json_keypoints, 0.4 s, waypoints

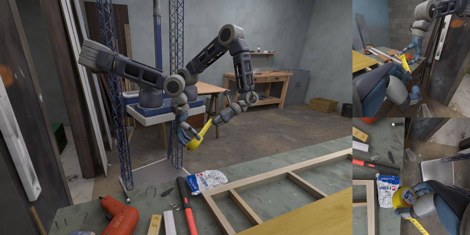R 665 -179 155, 65 41 -64, -59 -25 -77, 50, tips 19 11 106, 17 77 105, 0 70 108, -11 59 104. L 580 -17 165, -61 -54 -58, -62 78 -7, 11, tips 14 -23 91, 14 -56 92, 6 -37 62, -8 -34 55. Camera 1097 -536 452, -79 51 -34, 55 84 0
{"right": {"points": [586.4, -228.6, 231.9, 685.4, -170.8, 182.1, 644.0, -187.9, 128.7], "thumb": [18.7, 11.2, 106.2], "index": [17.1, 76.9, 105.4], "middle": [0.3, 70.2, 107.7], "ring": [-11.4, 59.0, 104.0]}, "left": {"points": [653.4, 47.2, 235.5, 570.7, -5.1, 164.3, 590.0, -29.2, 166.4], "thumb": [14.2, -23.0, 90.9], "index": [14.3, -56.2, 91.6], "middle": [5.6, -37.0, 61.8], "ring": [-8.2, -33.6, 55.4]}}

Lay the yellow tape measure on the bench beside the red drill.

{"right": {"points": [586.2, -228.5, 232.7, 681.1, -173.3, 177.0, 648.4, -186.6, 135.1], "thumb": [17.1, 26.8, 104.3], "index": [18.1, 71.5, 105.9], "middle": [1.8, 63.4, 107.6], "ring": [-10.9, 52.9, 102.5]}, "left": {"points": [678.7, 56.7, 256.7, 595.9, 4.5, 185.5, 615.3, -19.8, 187.6], "thumb": [14.3, -22.7, 90.9], "index": [13.8, -56.2, 91.5], "middle": [5.6, -37.0, 61.9], "ring": [-8.2, -33.6, 55.5]}}
